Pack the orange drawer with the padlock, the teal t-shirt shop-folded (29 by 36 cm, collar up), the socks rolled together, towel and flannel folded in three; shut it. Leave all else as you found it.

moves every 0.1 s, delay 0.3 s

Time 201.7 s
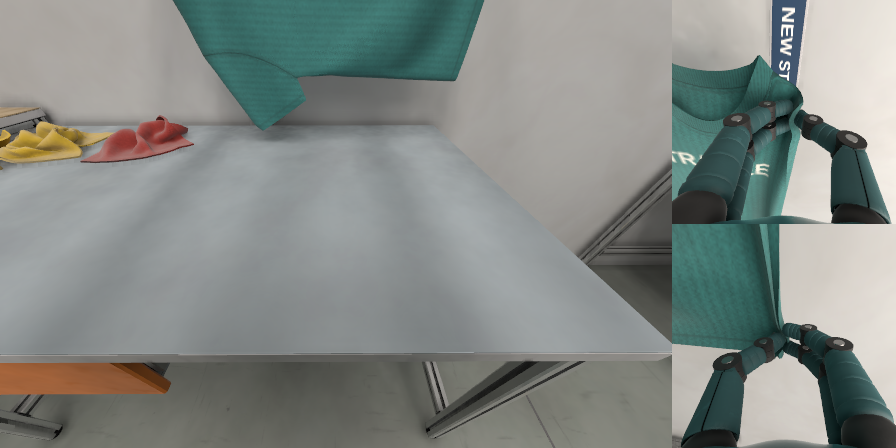C540 R579429410501515599500401515000t500492644i512506646m488505647e574445282 L423429411500515599501401515000t500516643i512502644m488502644e424446283 E500540

hold
hold
hold
hold
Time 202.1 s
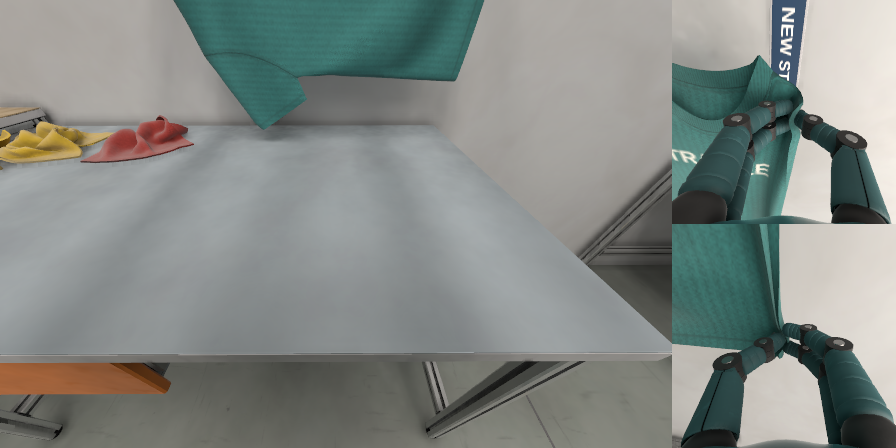C540 R579429410501515599500401515000t500492644i512506646m488505647e574445282 L423429411500515599501401515000t500516643i512502644m488502644e424446283 E500540

R500503500 L499503499
R501507499 L499507499499500499500
R501512498499499500500 L499513498
R501514497 L500514496499500500500
R500515495498500500500 L500517495498500500500
R500515494498500500500 L499515494497501500500
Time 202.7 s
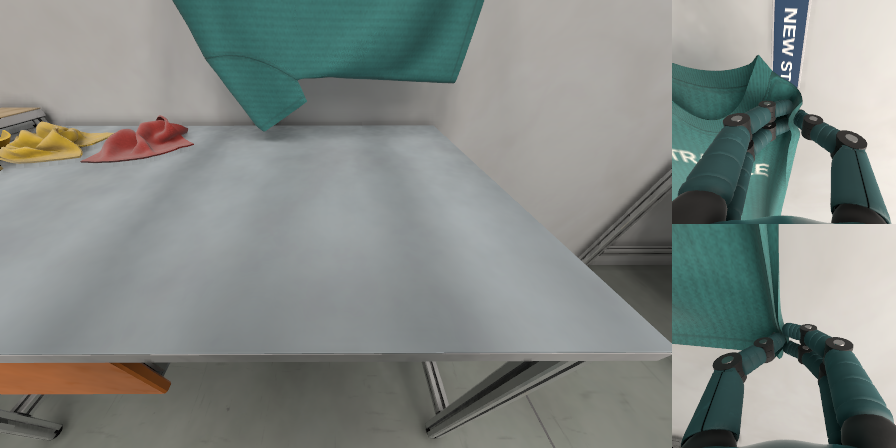C540 R579432410501515599500401515000t500492644i512506646m488505647e577449282 L423431411500516599500401516000t500516643i512502644m488502644e421449283 E500540

R501515492497500500500 L499515492497501500500
R501515491497500500500 L500515490497500499500
R500513489497500500500e516512494 L500514489497500500500
R500513488497500500500 L500513488497500500500
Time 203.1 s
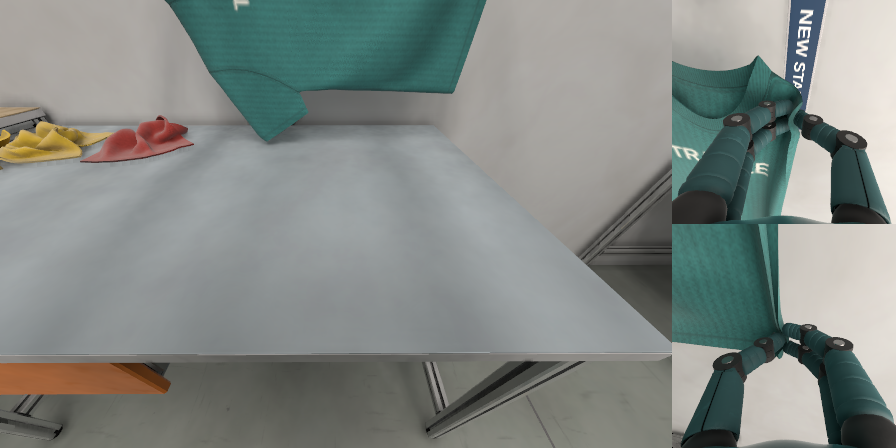C540 R579439407500519598500402519000t500492644i512506646m488505647e583457281 L423439408501520598500402520000t500516643i512502644m488502644e415457282 E500540

R501513486497500500500 L500513486497500500500
R501515485496500500500 L499515485496500500500
R500513485496499500500 L499512485496500500500
R500511484497499500500 L500511484497500500500
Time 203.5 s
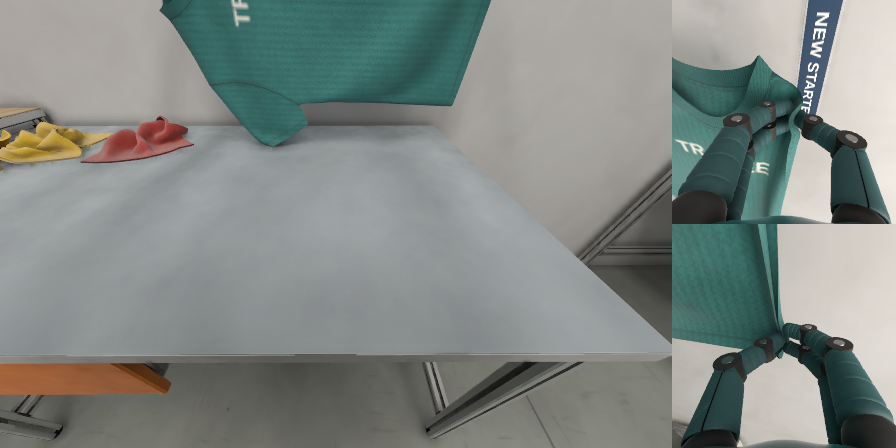C540 R579446402501523597500403523000t500492644i512506646m488505647e590464279 L423446402501524597500403524000t500516643i512502644m488502645e409463279 E500540

R501512483497500500500 L500512483497500500500
R501512482496500500500 L500511482497500500500
R500511482496500500500 L500511482497500500500
R501511482497500500500 L500512482496500500500
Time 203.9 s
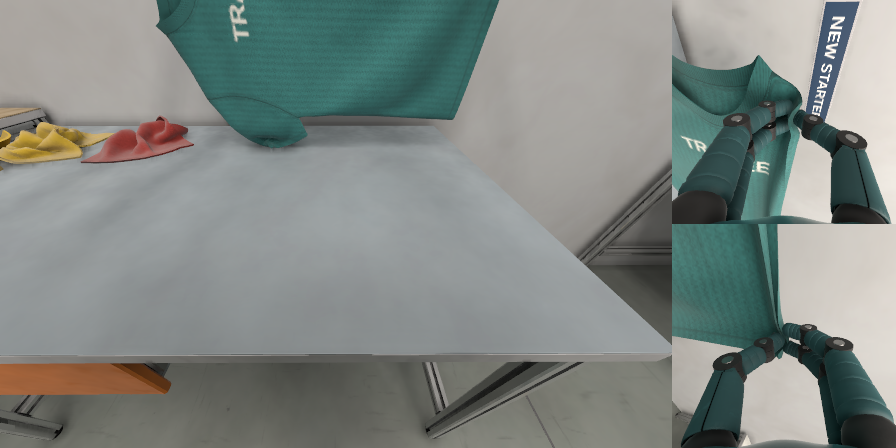C540 R579451396500528596500404528000t500492644i512506646m488505647e596469275 L423451396500528596500404528000t500516643i512502644m488502645e402468276 E500540

R501512482497500500500 L499511482496500500500
R501511482497500500500 L500511482497501500500
R500511482497500500500 L500512482497500500500e490511491
R501512482496500500500 L500512482496500500500
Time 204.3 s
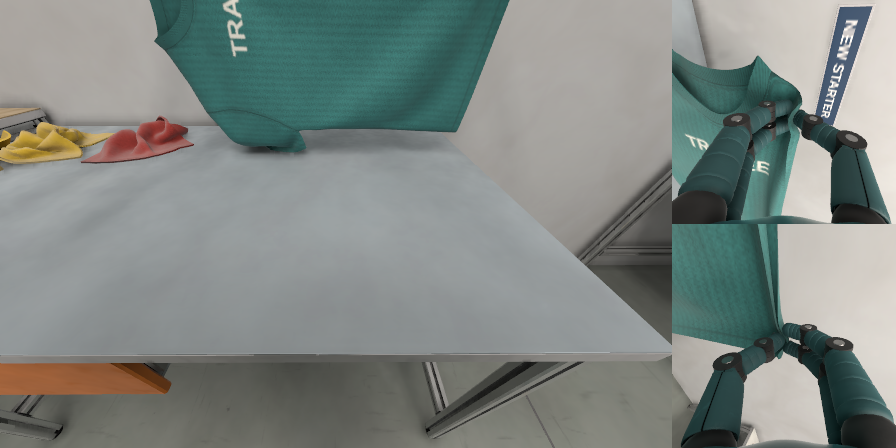C540 R579456388500533595500405533000t500492644i512506646m488505647e602474271 L423456388500533594500406533000t500516643i512502644m488502645e396472272 E500540

R501513483496500500500 L500512483496500500500
R500512484497500500500 L499511484497500500500
R500512484497500500500 L499512484497500500500
R500512485497500500500 L500513485497500499500
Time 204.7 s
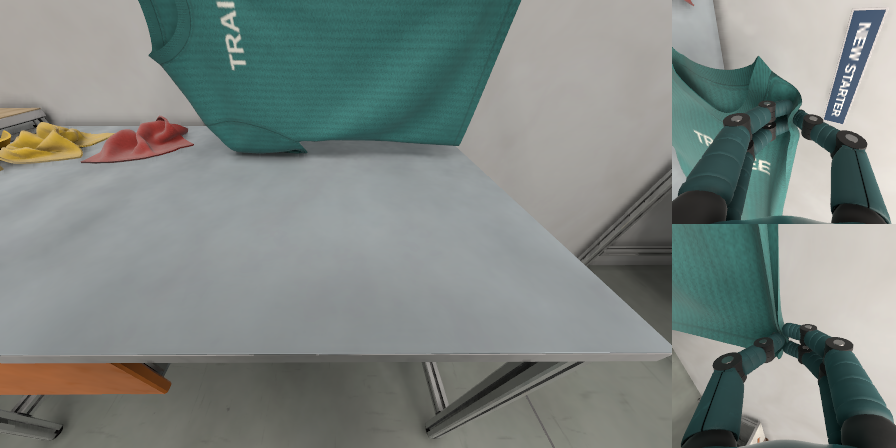C540 R579462379500538592500408538000t500492644i512506646m488505647e607477267 L423462379500539592500408539000t500516643i512501644m488502644e391476268 E500540

R501513485497500500500 L500513485497500500500
R501513485496500500500 L500513485496500500500
R501513485496500500500 L500513485496500500500
R500513485497500500500e510502491 L500513486497500500500
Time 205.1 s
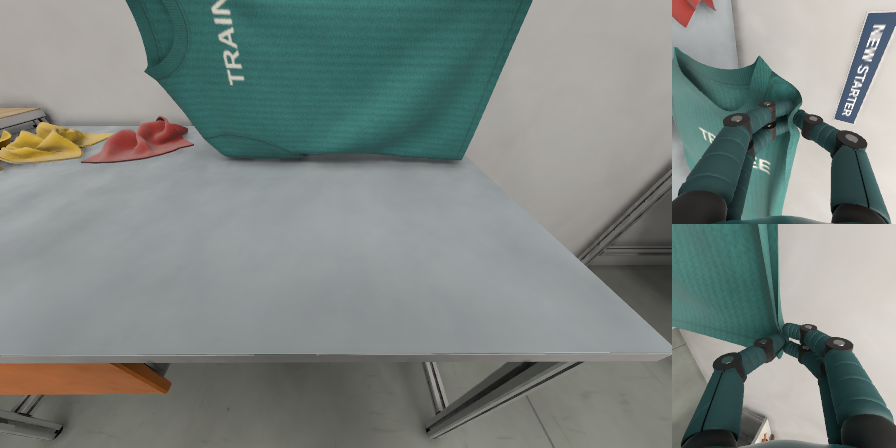C540 R579468372500542591500409542000t500492644i512506646m488505647e611481263 L423468373501543591500409543000t500516643i512501644m488502644e387479264 E500540

R500513485497500500500 L500513486497500500500
R500513486497499500500 L500512485497500500500
R501512486497500500500 L500512485497500500500
R501513485497500500500 L500513485497500500500
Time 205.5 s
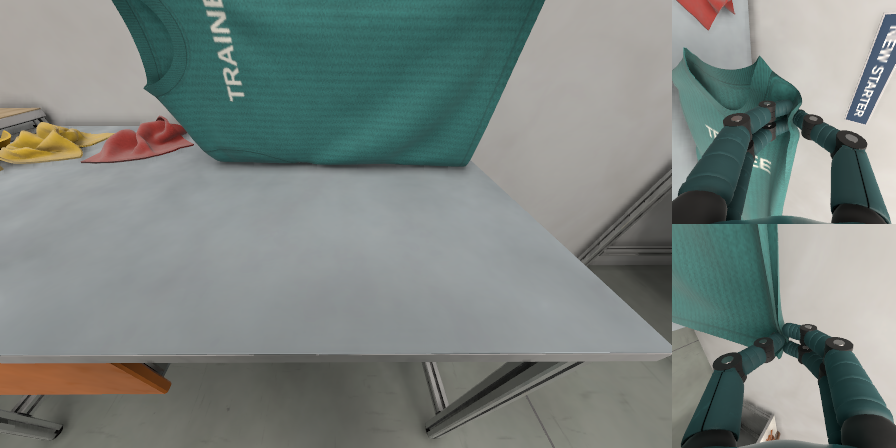C540 R579474365500547588500412547000t500492644i512506646m488505647e615482259 L423474366501547588500412547000t500516643i512501644m488502644e384481260 E500540

R500513485497500500500 L500514485497500500500
R500513485497500500500 L500513485497500500500
R501513485497500500500 L499513486497500500500
R501513485497500500500 L500513486497500500500
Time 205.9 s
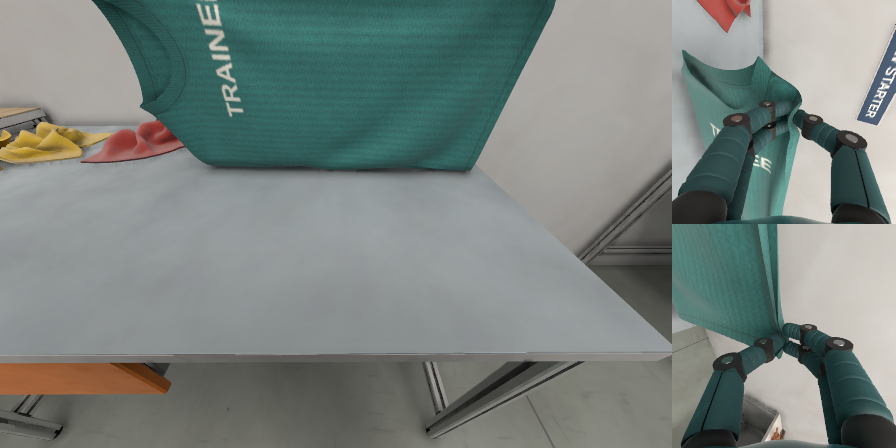C540 R579479359500550587500413550000t500492644i512506646m488505647e618484255 L423479360500550586500414550000t500516643i512501644m488502644e381483256 E500540

R500513486496500500500 L500513485496500500500
R500512487 L500512486
R500507492498500500500 L500507492498500500500
R501503497
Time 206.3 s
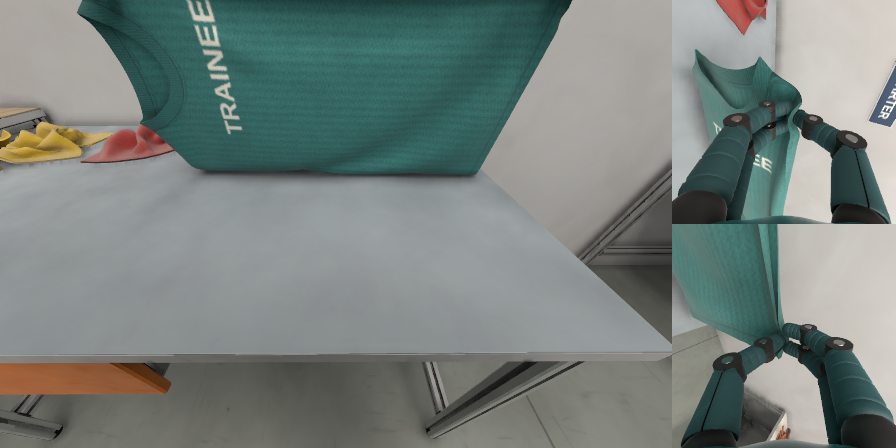C540 R579485353500554584500416554000t500492644i512506646m488505647e621486251 L423485354501554584500416554000t500516643i512501644m488502644e378485252 E500540

hold
R500500500
hold
hold
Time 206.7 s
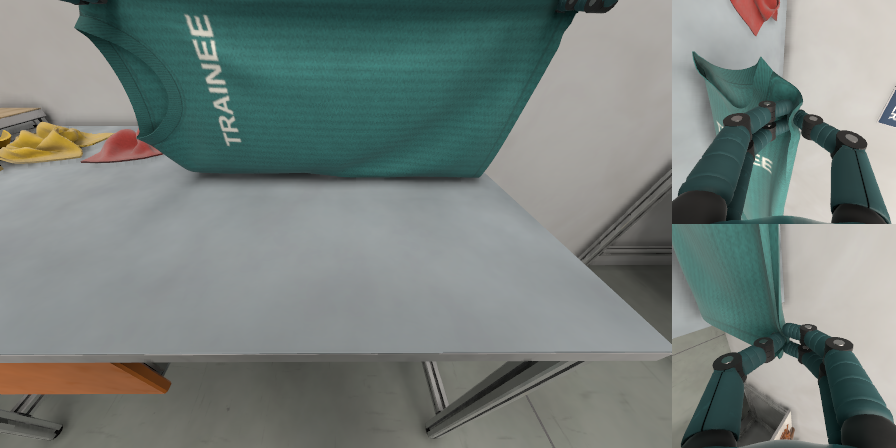C540 R579488350500556583501417556000t500492644i512506646m488505647e622487250 L423488351500556583500417556000t500516643i512501644m488502644e377485251 E500540

hold
R500506494499500500500 L500506493499500500500
R500511487498500500500 L500512487498500500500
R501513484497500500500 L499513485497500500500
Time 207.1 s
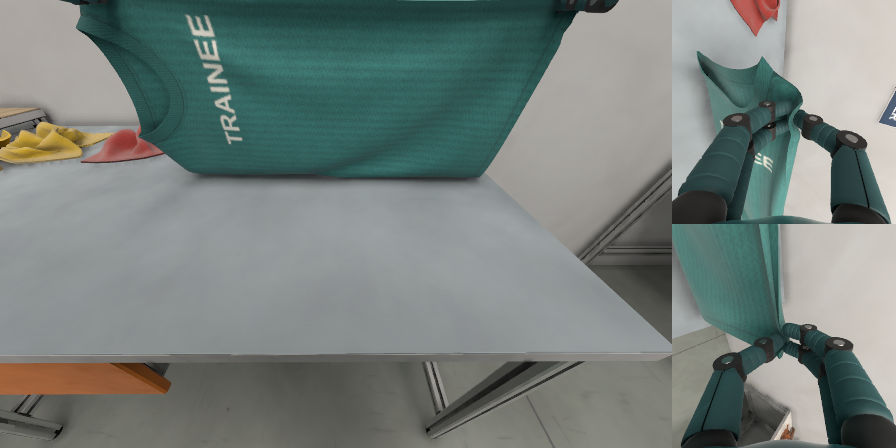C540 R579488350500556583501417556000t500492644i512506646m488505647e622487250 L423488351500557583500417557000t500516643i512501644m488502644e377485251 E500540

R501513485497500499500 L499513485497500499500
R501513486497500499500 L500513485497500500500
R500513486497500500500 L500513486497500500500
R500513485497500500500 L500513485497500500500
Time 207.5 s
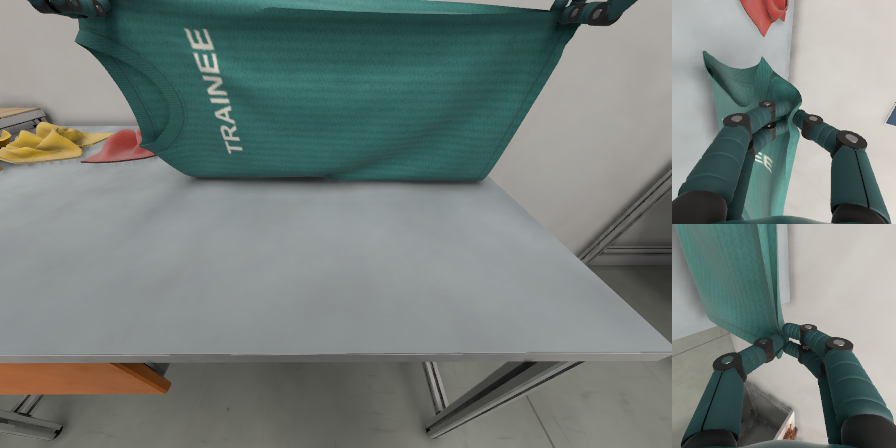C540 R578493344500559581500419559000t500492644i512506646m488505647e624488246 L423493344501560580500420560000t500516643i512501644m488502644e375487247 E500540

R500513485496500500500 L500513485496500500500
R501513485496500500500 L500513486496500500500
R501513486496500500500 L500513486496500500500
R500514485496500500500 L500514485496500500500
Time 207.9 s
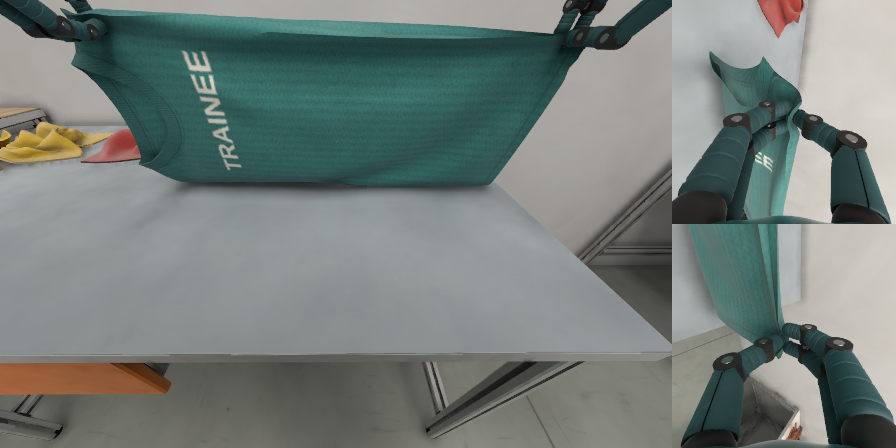C540 R578498338500562578500422562000t500492644i512506646m488505647e626490242 L423498339501563578500422563000t500516643i512501644m488502644e373488243 E500540

R500513485496500500500 L500513485496500500500
R500513485497500500500 L500513485496500500500
R501513486497500500500 L500513485497500500500
R501513486496500500500 L499513486497499500500
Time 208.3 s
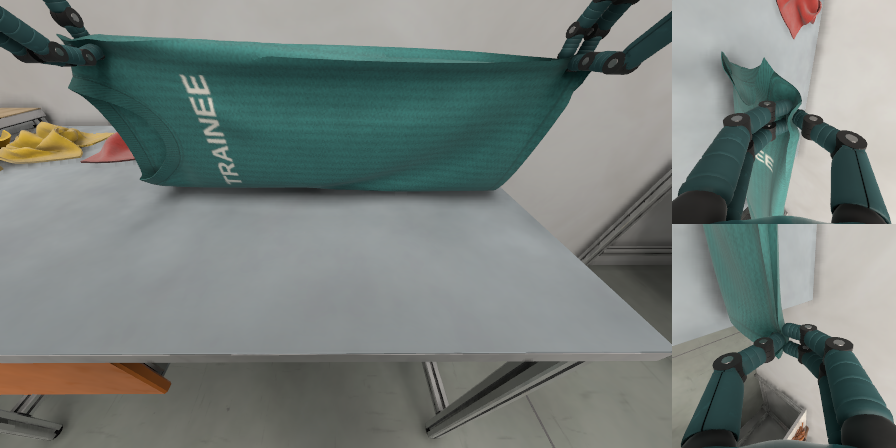C540 R578504331500567574500426567000t500492644i512506646m488505647e628491238 L423505332501567574500426567000t500516643i512501644m488502644e371489239 E500540

R500513485496500500500 L499513486496499500500
R500513485496500500500 L500513486496500500500
R501513485496500500500 L500513485496500500500
R500513485496500500500 L500513485496500500500
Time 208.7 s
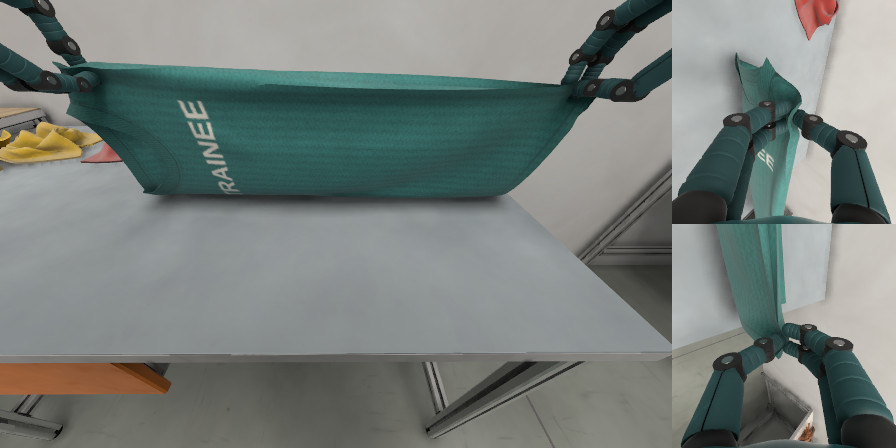C540 R578510325500570571500429570000t500492644i512506646m488505647e629492233 L423510326500571571500429571000t500516643i512501644m488502644e369490235 E500540

R500514486496500500500 L500513485496500500500
R500514486496500500500 L500514486496500500500
R500513485497500500500 L500513486497500500500
R501513485497500500500 L500513485496500500500
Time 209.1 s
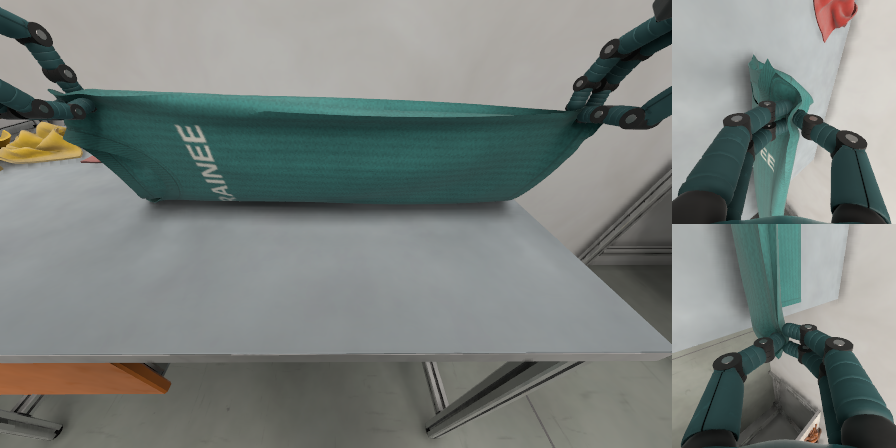C540 R578517317500575566500434575000t500492644i512506646m488505647e631493229 L423517318500575566500434575000t500516643i512501644m488502644e368490231 E500540

R501513485496500500500 L500513485496500500500
R500513486496500500500e503497493 L500513486496500500500
R500513486496500499500 L499513486496500500500
R500513486496500499500 L499514486496500500500
